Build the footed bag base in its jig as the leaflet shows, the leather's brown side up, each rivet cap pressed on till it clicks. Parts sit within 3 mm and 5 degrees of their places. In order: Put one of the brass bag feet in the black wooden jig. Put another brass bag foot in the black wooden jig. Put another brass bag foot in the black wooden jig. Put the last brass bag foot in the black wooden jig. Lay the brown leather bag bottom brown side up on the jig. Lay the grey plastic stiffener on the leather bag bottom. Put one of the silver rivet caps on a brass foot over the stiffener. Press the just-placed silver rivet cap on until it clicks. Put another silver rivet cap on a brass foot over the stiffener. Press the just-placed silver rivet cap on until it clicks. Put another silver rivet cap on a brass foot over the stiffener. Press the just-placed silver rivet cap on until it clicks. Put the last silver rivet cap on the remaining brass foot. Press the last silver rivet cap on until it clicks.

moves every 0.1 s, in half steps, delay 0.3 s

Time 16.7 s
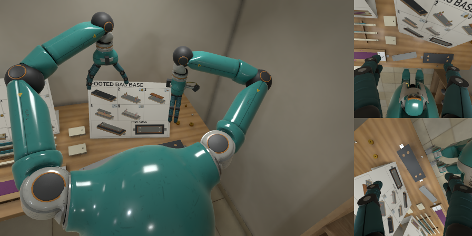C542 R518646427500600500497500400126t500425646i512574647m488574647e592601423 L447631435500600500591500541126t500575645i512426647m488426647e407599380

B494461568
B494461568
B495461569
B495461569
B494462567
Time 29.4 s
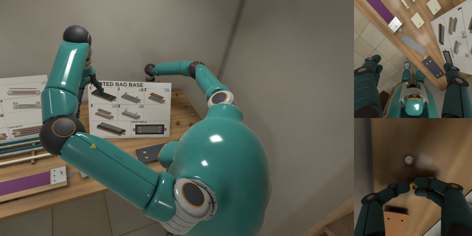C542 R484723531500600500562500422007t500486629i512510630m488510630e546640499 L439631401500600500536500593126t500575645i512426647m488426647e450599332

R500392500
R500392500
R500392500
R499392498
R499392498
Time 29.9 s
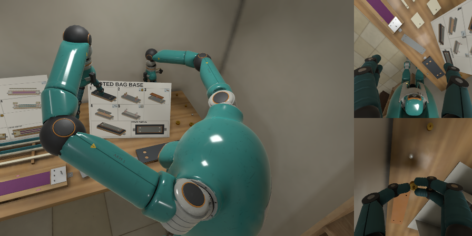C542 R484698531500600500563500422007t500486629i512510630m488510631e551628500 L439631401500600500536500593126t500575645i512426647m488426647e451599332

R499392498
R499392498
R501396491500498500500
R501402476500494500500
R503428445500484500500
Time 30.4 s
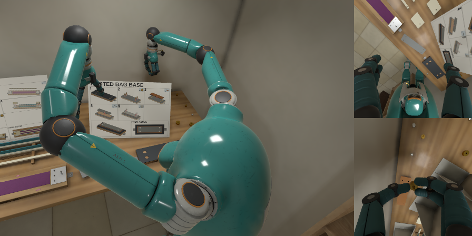C542 R484668531500600500563500422007t500486630i512510630m488510631e552618499 L439631401500600500536500593126t500575645i512426647m488426647e450599332

R504460414499476498500e532478498
R505484396499472498500e537484500
R506496392500470500500e530488501
R507504391498468501500
R507504391497468499500
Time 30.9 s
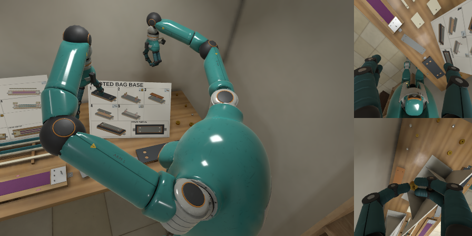C542 R485650517500600501572501431007t500486630i512510630m488510631e554610498 L439631401500600500536500593126t500575645i512426647m488426647e450599332

R505516390497468499500
R504522393497468499500
R504530394497468499500
R503540397498466501500
R504552403498466501500
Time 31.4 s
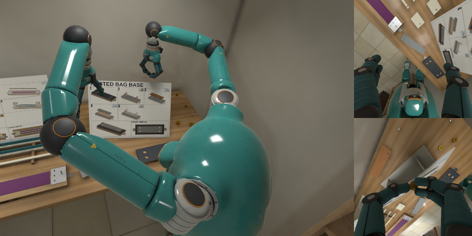C542 R487652485500600501591501458007t500486630i512510630m488510631e559609498 L439631401500600500536500593126t500575645i512426647m488426647e451598332

R504560410497468499500e474510500
R503568417497468499500
R501574422498468501500
R502580426500468500500
R503582428500470500500
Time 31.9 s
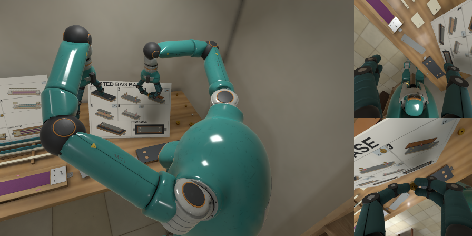C542 R489666460500600501599500487007t500486630i512510630m488510631e553612498 L439631401500600500536500593126t500575645i512426647m488426647e451598332

R504582429498470501500
R502582430498470501500
R501582428500470500500e437544483
R502582430500470500500e434548477
R503584434500472500500e440554475
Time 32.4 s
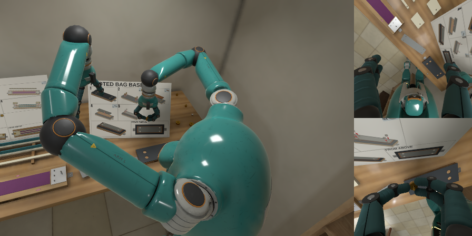C542 R489688441500600501599500516007t500486630i512510630m488510631e539623496 L439631401500600500536500593126t500575645i512426647m488426647e451598332

R503584443500476500500
R501574461500482500500
R502568478498488501500
R500550489
R501534497
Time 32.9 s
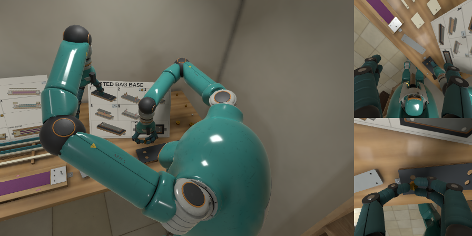C542 R490708426500600501593499537007t500486630i512510630m488510631e525634491 L439631401500600500536500593126t500575645i512426647m488426647e451598332

R499520498
R500512500
hold
hold
R500500500
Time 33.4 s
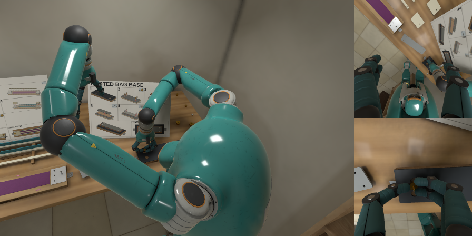C542 R490718423500600500592500540007t500486630i512510630m488510631e523642488 L439631401500600500536500593126t500575645i512426647m488426647e451598332

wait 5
R501500502m500497498
R503502503
R503506503
R501508502
R501508502
R500508500
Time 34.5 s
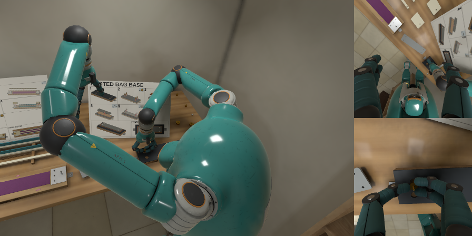C542 R490719424500600500592500540007t500486630i512510630m488510631e523643489 L439631401500600500536500593126t500575645i512426647m488426647e451598332

R500508500
R500508500
R500500500
hold
hold
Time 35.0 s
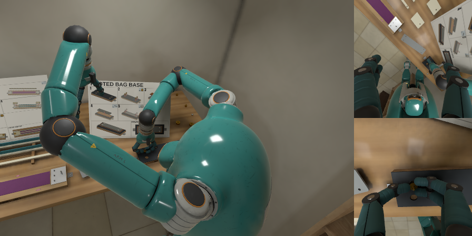C542 R490721424500600500592500540007t500486630i512510630m488510630e524644489 L439631401500600500536500593126t500575645i512426647m488426647e451598332

hold
hold
hold
hold
Rt500501500i500499500m500499500
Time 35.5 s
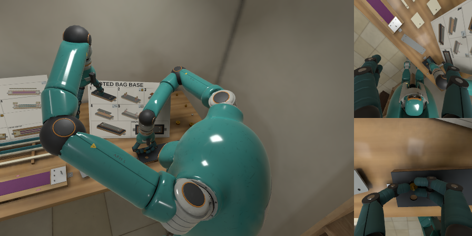C542 R490721424500600500592500540007t500486630i512510630m488510630e524644489 L439631401500600500536500593126t500575645i512426647m488426647e451598332

Rt500499500i500501500m500501500
Rt500498500i500502500m500502500
Rt500497500i500503500m500503500
Rt500496500i500504500m500504500
Rt500494500i500507500m500507500
Rt500494500m500506500
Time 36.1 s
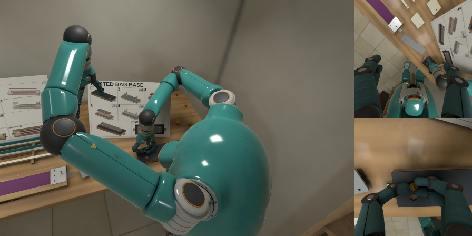C542 R490721424500600500592500540009t500485630i512511630m488511630e524644489 L439631401500600500536500593126t500575645i512426647m488426647e451598332

Rt500495500
Rt500498500m500502500
Rt500501500
Rt500503500
hold
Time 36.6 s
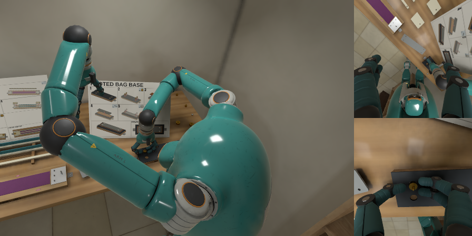C542 R490721424500600500592500540023t500478630i512518631m488518631e524644489 L439631401500600500536500593126t500575645i512426647m488426647e451598332

hold
R500482500t500498500i500502500m500502500
R500460500t500498500
R500428500m500502500
R499404498
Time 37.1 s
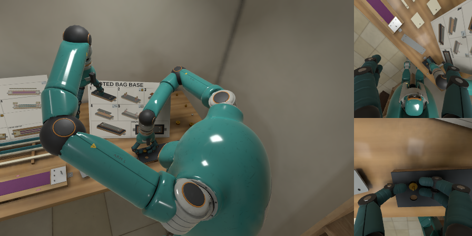C542 R490721424500600500592500540022t500480630i512519631m488519631e524644489 L439631401500600500536500593126t500575645i512426647m488426647e451598332

R499392498
R500388500
R501388508e512426504
R506392519499502498500
R516408545499506498500
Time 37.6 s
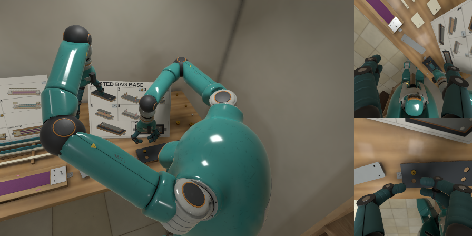C542 R490698424499600500592501540026t500478630i512521631m488521631e524633490 L439631401500600500536500593126t500575645i512426647m488426647e451598332

R526428574500510500500
R533446590500512500500
R536456598502512499500
R535460600502512499500
R535460600499514498500
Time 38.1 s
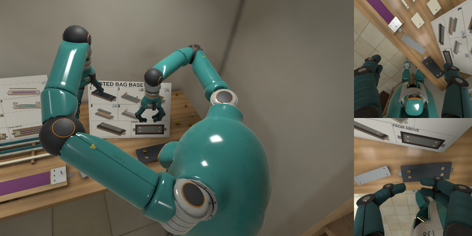C542 R494674436499600500594501535026t500478630i512521631m488521631e537616495 L439631401500600500536500593126t500575645i512426647m488426647e450599332

R535460600499514498500
R535460602502512499500
R535460602502512499500
R535464602502514499500
R534470605502514499500
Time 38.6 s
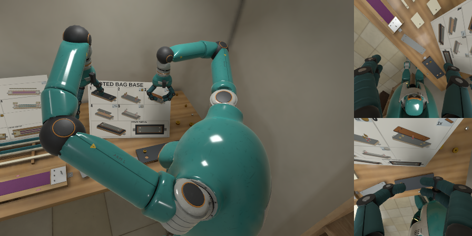C542 R504663463500600500597500524026t500478630i512521631m488521631e567610499 L439631401500600500536500593126t500575645i512426647m488426647e450599332

R530480606502514499500
R526496610502514499500
R520510613502514499500
R513526611502514499500
R509538607502514499500
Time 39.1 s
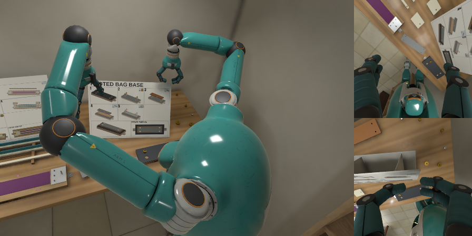C542 R512655490500600500599500512026t500478630i512521631m488521631e585606495 L439631401500600500536500593126t500575645i512426647m488426647e450599332

R502550601502514499500
R499558598503514501500
R497564594503512501500
R496566590502512499500e462520513
R496570575502510499500
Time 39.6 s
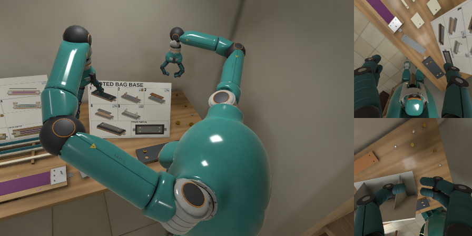C542 R515664519501600500600499499026t500478630i512521631m488521631e586608496 L439631401500600500536500593126t500575645i512426647m488426647e450599332

R494568554503508501500
R498574531
R498570516
R498568505
R498568501
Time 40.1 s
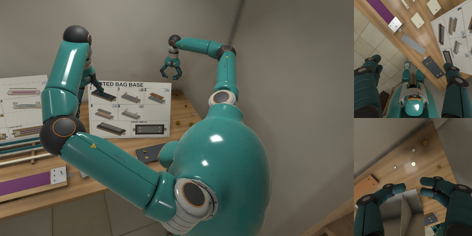C542 R514682539501600500599499489026t500478630i512521631m488521631e577614499 L439631401500600500536500593126t500575645i512426647m488426647e451598332

R500570500
R500570500
R500570500
R500568500
R500554500
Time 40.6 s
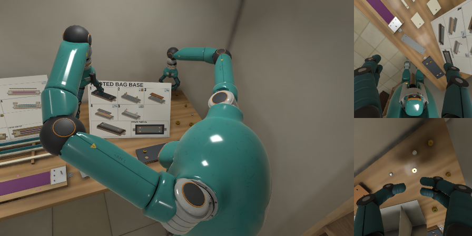C542 R514702540500600500599500489026t500478630i512521631m488521631e573621501 L439631401500600500536500593126t500575645i512426647m488426647e451598332

R500538500
R500520500
R500512500
R500504500
hold
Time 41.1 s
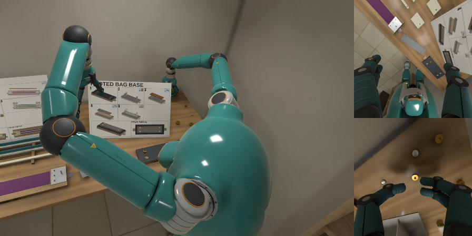C542 R514715540500600500599500489026t500478630i512521631m488521631e570626502 L439631401500600500536500593126t500575645i512426647m488426647e451598332

hold
R500500500
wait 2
R502512499
R501526497
R501532497
R500532500
